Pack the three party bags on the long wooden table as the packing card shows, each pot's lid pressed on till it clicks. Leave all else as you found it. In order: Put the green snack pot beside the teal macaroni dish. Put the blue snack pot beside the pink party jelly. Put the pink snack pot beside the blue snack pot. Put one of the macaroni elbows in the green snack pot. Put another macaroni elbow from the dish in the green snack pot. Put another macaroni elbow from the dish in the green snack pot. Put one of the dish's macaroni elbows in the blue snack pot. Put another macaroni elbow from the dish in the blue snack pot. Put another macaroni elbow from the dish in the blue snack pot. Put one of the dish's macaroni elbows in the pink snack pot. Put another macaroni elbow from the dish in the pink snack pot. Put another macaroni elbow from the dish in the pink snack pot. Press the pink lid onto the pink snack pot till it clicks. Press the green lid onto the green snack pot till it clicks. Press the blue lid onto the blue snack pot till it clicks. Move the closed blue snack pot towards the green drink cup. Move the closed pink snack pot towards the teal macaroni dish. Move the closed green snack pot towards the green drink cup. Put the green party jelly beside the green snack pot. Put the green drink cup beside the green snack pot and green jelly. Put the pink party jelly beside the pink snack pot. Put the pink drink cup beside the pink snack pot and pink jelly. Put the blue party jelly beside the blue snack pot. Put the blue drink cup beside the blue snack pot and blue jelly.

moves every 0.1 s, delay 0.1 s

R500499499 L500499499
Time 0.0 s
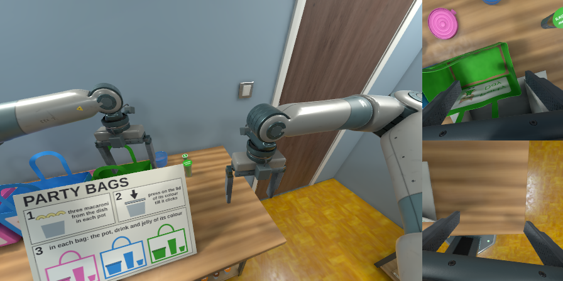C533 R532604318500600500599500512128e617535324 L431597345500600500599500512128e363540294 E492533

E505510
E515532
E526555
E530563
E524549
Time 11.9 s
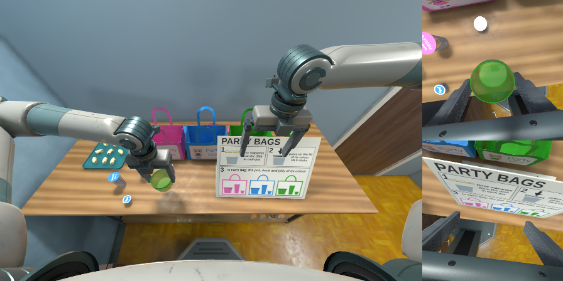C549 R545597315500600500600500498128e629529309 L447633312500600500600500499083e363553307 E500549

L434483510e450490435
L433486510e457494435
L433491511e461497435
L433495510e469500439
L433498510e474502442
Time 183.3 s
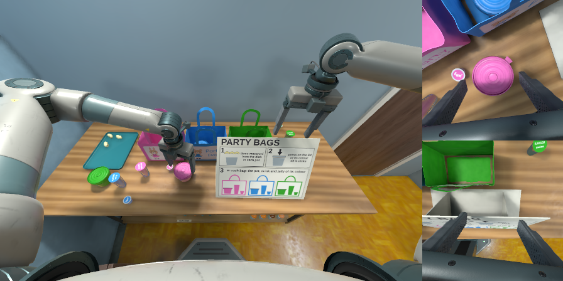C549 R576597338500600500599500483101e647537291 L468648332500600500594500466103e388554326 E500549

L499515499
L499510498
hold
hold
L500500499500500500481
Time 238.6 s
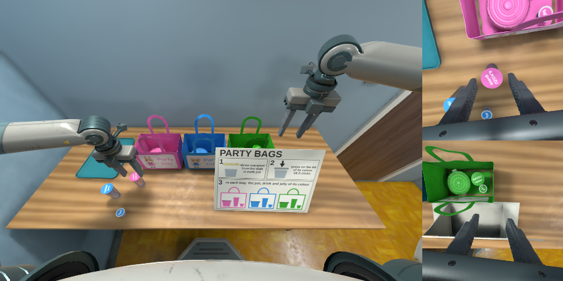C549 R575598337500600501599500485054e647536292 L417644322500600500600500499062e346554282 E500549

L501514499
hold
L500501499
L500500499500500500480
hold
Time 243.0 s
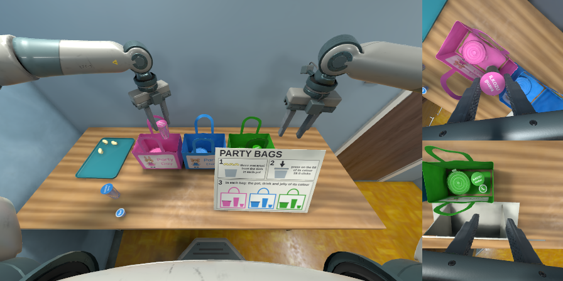C549 R575598337500600501599500485054e647535291 L450605360500600500571500570046e377528315 E500549

L499511499
L499524499
L499541499
L499551499e503525508
L499558498
L499560498
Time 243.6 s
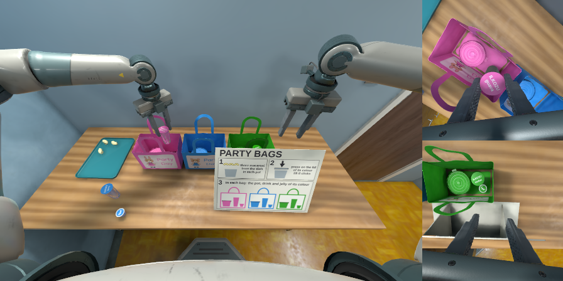C549 R575597337500600501599500485054e647536291 L449616360500600499571501570046e377534317 E500549

L499559498
L499556499501500500500
L499546499
L500535499e505518505
L500525499
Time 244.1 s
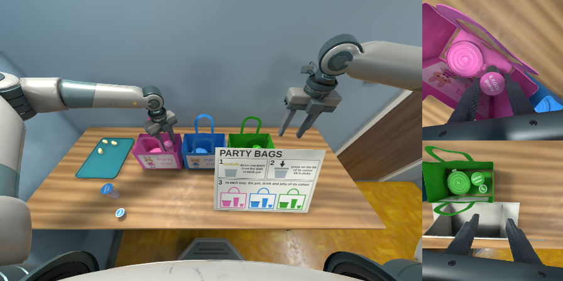C549 R575597337500600501599500485054e647535291 L449642360500600500571501570046e379548320 E500549

L500519498501500500510
L500512499501500500508
hold
hold
hold
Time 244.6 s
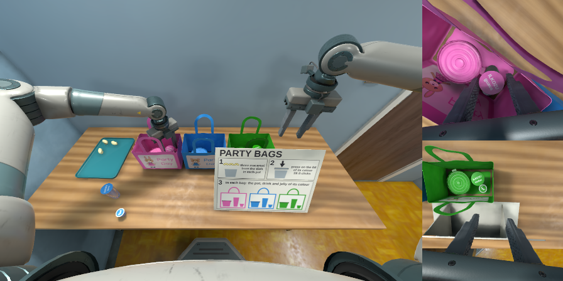C549 R575597337500600501599500485054e647535291 L449649360499600500571500570054e380551321 E500549

hold
L499488499
L499476499
L500459499
L500447498
L500438499e497466494
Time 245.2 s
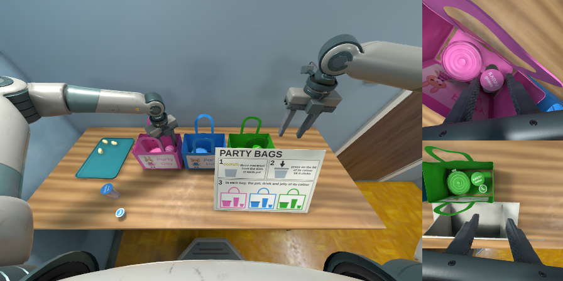C549 R575597337500600501599500485054e647535291 L449643359500600501571500570054e379547320 E500549

L499434499
L500433499
L500434499499500500500
L500434499
L499437499e502469493
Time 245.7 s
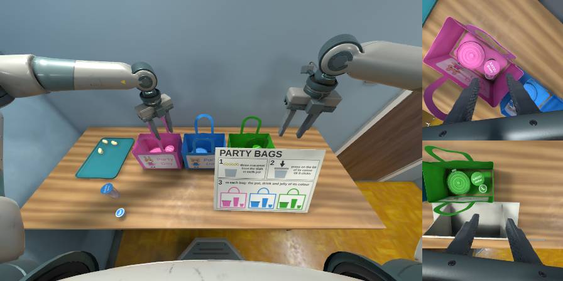C549 R575597337500600501599500485054e647535291 L449616360500600501571499570054e377533316 E500549

L500446498
L500459498
L500475498
hold
hold
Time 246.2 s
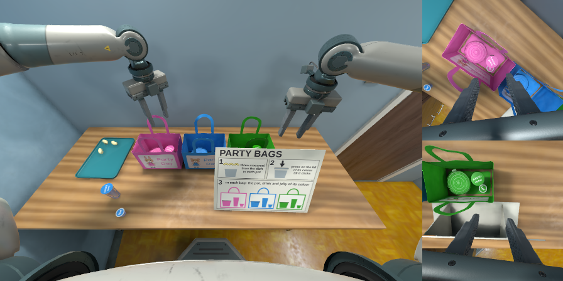C549 R575597337500600501599500485054e647535291 L449596360500600500571500570054e377523314 E500549

hold
hold
B500500504
B500500515
B499499531
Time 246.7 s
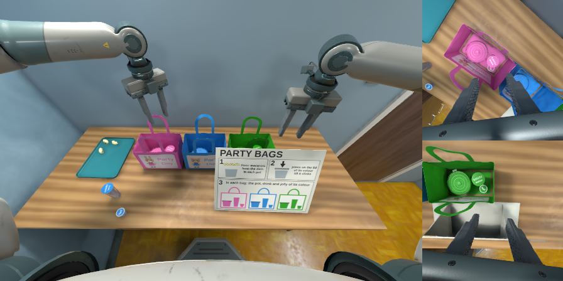C549 R575597337500600501599500485054e647535291 L449595359500600500571500570054e378523314 E500549

B499499546
B498499558
B498499565
B498499569
B499499568
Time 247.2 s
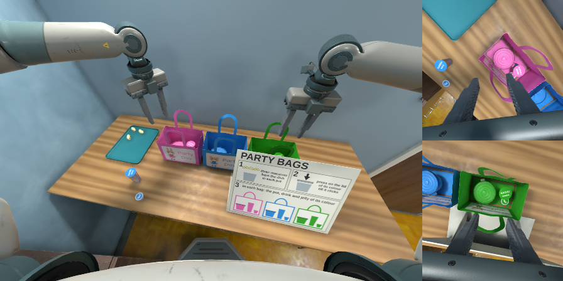C549 R575597337500600501599500485054e649535287 L449595359500600500571500570054e380523317 E500549

B498499563
B498499554
B499499541
B500499525
B500500510
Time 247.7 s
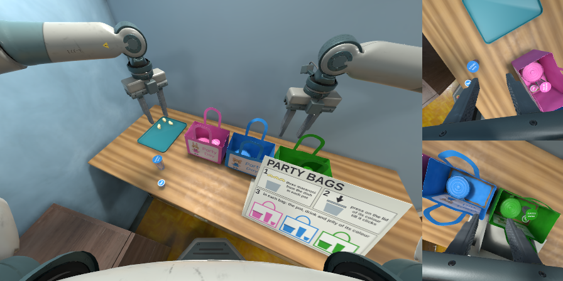C549 R575597337500600501599500485054e648535290 L449595359500600500571500570054e379523315 E500549

hold
hold
hold
hold
R487497497 L489500495500503500500
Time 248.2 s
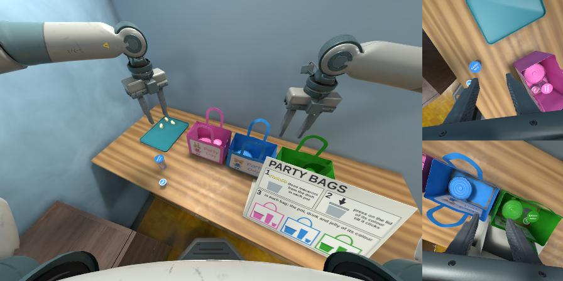C549 R575597337500600501599500485054e647535291 L449595359500600500571500570054e377523314 E500549

R473496495 L478500491500506500500
R454495493500499500500 L461501486500511500500
R439494491500499500492 L448501482500515500500
R430495489500499500500e453485545 L440502479500517500500e458513461
R427497488500499500500e447485546 L437502478500518500500e458513457
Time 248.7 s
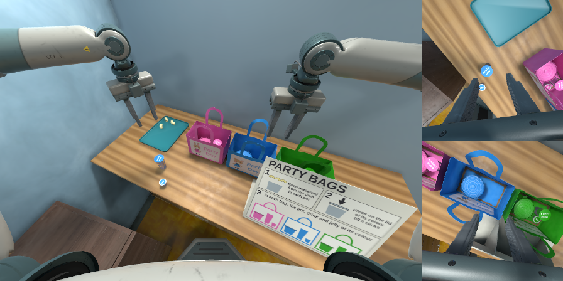C549 R557596335500600501599500485046e636532304 L434595355500600500582500558054e365527304 E500549

R428498488500498500500e443486544 L437502477500518500500e460514455
R429500488e439489542 L438501477500519500500e463516455
R429504489e437493539 L439501477500519500500e466517455
R430510489500499501500e436498536 L439501477499518500500e469517454
R433520490500499501500e437506533 L439502477499518501500
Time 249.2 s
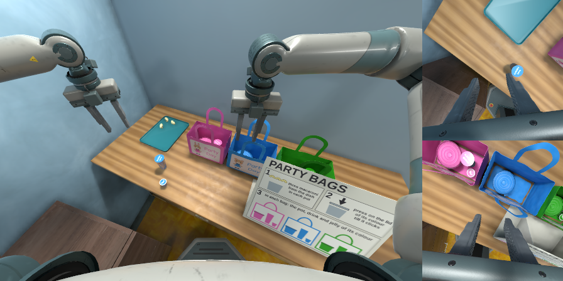C549 R530596331501600501599499487046e616527319 L410596347501600501593499536054e351532288 E500549

R437529490500498501500e438513530 L441502478500517501500
R440535490 L451501481500515501500
R441538490 L463500485500511501500
R441539490500499501500 L479499491500507501500
R441539491500499501500
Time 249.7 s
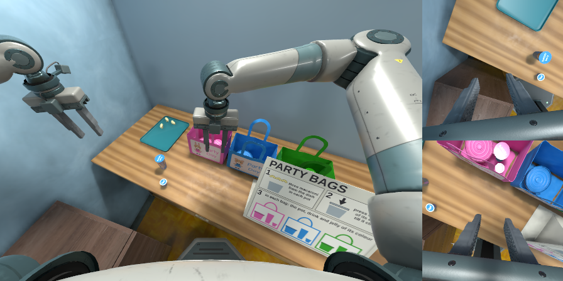C549 R503610328501600500599499489046e590531332 L389598340501600500599499515054e342539270 E500549

R441539491
R441539491500499501500
R441539490e438528505
R441539490501499501500e438527501
R441538490501498501500e437526497
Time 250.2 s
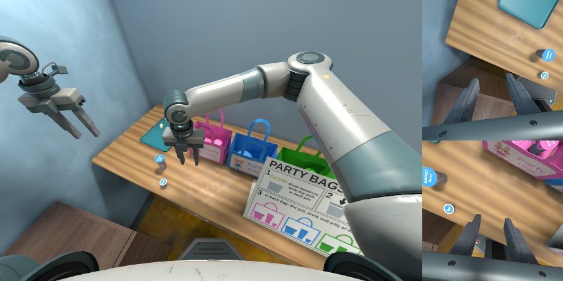C549 R475628325501600500600499490046e557545337 L387598339500600500599500514054e341539268 E500549

R441538491
R441538491
R443537492
R452532493501499501500
R463524495
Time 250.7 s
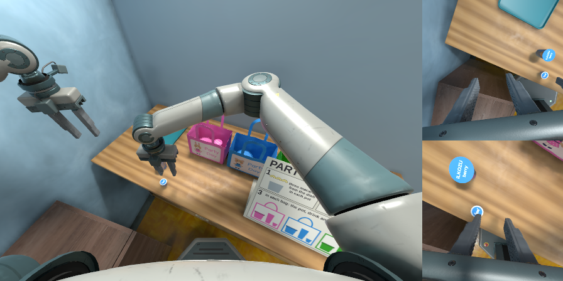C549 R453642322501600499600499492046e537554335 L388597339500600500599500514054e341539268 E500549

R478514497
R490506498
hold
R501499500500500501500
hold
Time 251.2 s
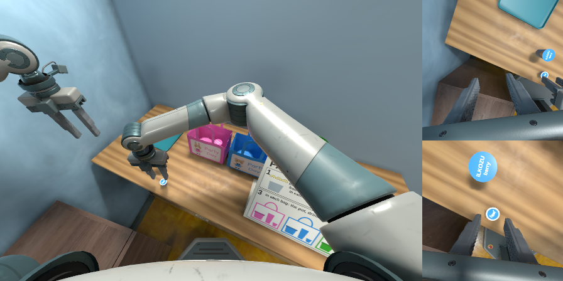C549 R445648321501600500600499492046e527560332 L388597339500600500599500514054e341539268 E500549

hold
R501499499
hold
hold
L502498498
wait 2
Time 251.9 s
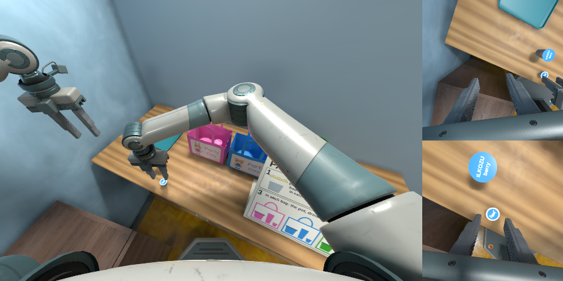C549 R445647321500600500600500492046e527560332 L388597339500600500599500514054e341539268 E500549

hold
R501510499 L501499499
R501520499
R501528499e497516497
R501528499
R501525499
